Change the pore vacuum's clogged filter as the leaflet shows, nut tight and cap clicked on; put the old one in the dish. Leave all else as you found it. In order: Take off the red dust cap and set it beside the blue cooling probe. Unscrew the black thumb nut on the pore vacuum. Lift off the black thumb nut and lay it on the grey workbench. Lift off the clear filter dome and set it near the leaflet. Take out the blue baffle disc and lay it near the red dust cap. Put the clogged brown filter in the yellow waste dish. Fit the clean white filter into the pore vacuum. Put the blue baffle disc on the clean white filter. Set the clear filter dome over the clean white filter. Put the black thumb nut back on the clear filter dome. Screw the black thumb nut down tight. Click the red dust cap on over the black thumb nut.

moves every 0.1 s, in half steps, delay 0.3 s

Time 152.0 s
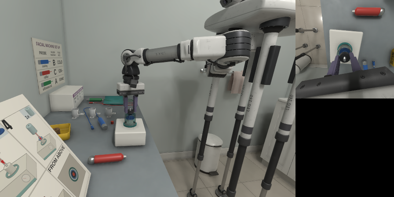C515 R482560403500600500410500457030e566489370

R500500500501616502500
R500500500501616502500
R500500500501616502500
R500500500503614501500
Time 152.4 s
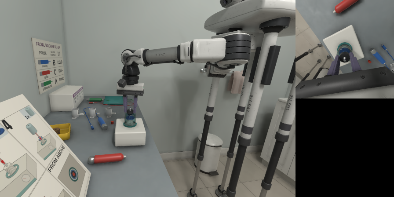C515 R482560403500600500404500527030e566492370

R500500500503614501500
R500500500503616501500
R500500500503616501500
R502500499503614501500
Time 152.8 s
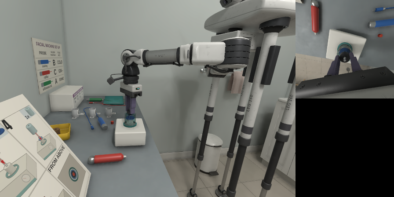C515 R482560403500600500459500591030e566495369

R502500499503614501500
R501500497503616501500
R501500497502616499500
R501500497502614499500
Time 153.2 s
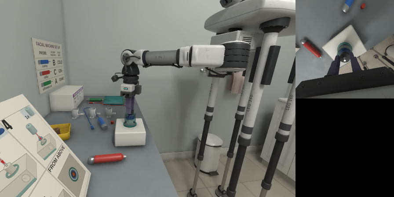C515 R482560403500600499544501590030e566497369

R501500497502614499500
R501500497502616499500
R501500497500616500500
R501500497500614500500e497516499
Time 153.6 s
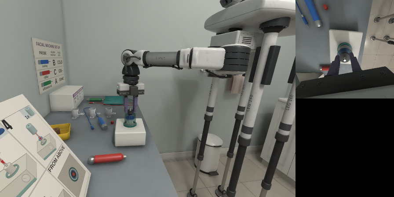C515 R482560403500600500597500524030e566499369

R501500497500614500500
R499500498500616500500
R499500498500616500500
R499500498500614500500
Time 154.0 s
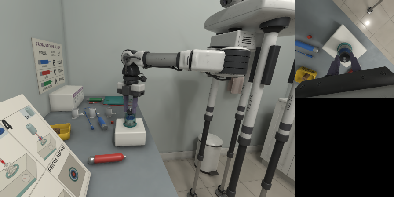C515 R482560403500600500581500441030e566502369

R499500498500596500500
R499500498500552500500
R499500498500516500500
hold
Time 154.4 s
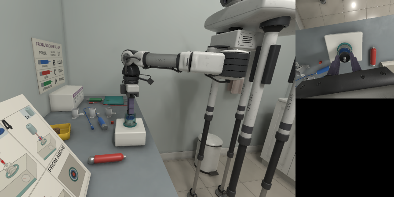C515 R482560403500600499509499400030e566502369

hold
R499500498500498500510
R499500498500498500509
hold
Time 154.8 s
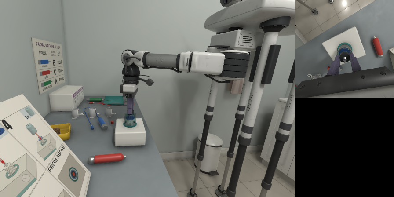C515 R482560403500600499494499400030e566502369

hold
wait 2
R500500500500482500500
R500500500500438500500
R500500500500400500500
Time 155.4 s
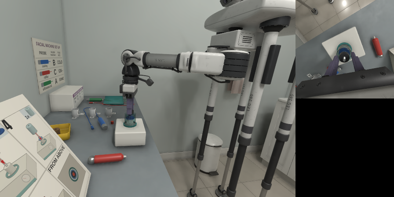C515 R482560403500600499494499400039e566502369

R500500500500386500500
R500500500500384500500e498498501
R500500500500386500500
R500498500500386500500
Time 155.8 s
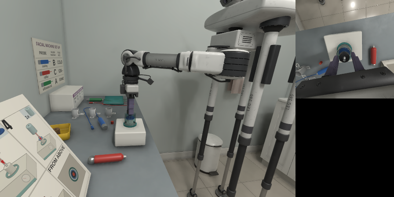C515 R482560403500600500546500411039e566501369

R500498500500384500500
R500500500500384500500
R500500500500386500500e500500500
R500500500500386500500
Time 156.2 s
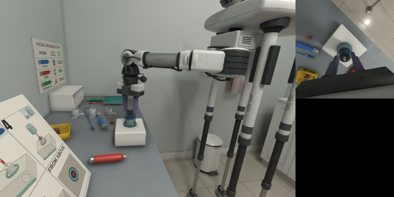C515 R482560403500600500594500467039e566500369

R500502500500384500500
R500500500499384498500
R500500500499386498500
R500500500500386500500
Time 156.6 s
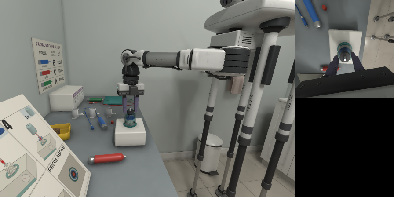C515 R482560403500600500580500560039e566499369

R501500502500384500500
R501500502500384500500
R500500500500386500500e498496501
R499500498499386498500
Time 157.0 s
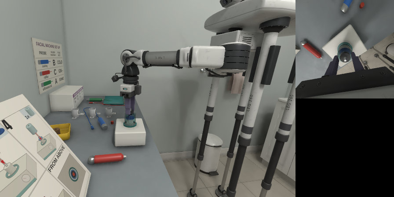C515 R482560403500600500505500600039e566496369

R500500500499384498500
R500500500498384501500
R500500500498386501500
R500500500500386500500
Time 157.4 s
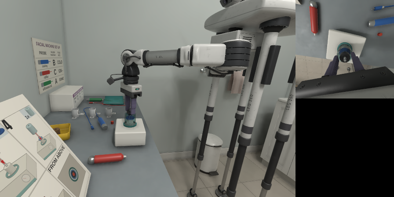C515 R482560403500600500427500568039e566494369

R500500500500384500500
R500500500499402498500e499490503
R501500502499448498500
hold
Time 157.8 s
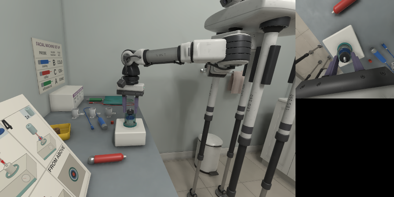C515 R482560403499600500401499487039e566490370

hold
R500500500500500500461
hold
hold
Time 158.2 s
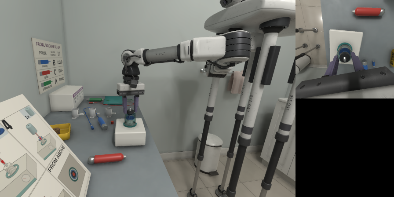C515 R482560403500600499411500455039e566489370

hold
hold
hold
R500500500501504502500
R500500500501540502500
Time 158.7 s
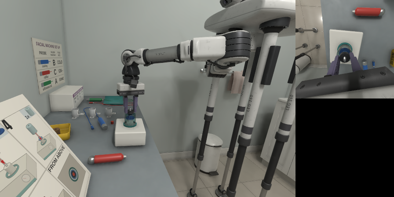C515 R482560403500600500411500455030e566489370

R500500500500584500500
R500500500500606500500
R500500500502612499500
R500500500502614499500
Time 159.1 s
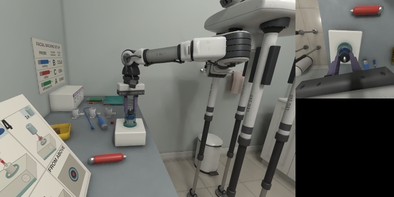C515 R482560403500600500403500475030e566491370

R500500500500614500500
R500500500501612502500
R500500500503612501500
R500500500503614501500
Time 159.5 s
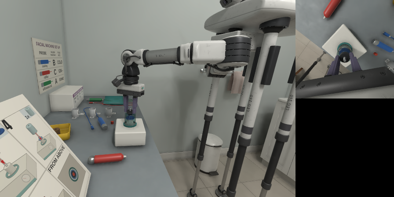C515 R482560403500600500417500556030e566493370

R500500500501614502500
R500500500501612502500
R502500499503612501500
R502500499503614501500
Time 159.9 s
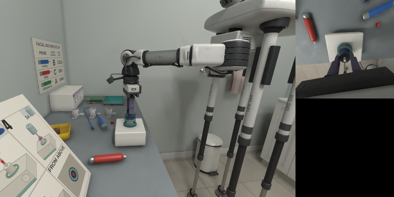C515 R482560403500600500488500599030e566496369

R501500497502614499500
R501500497502612499500
R501500497502612499500
R501500497502614499500
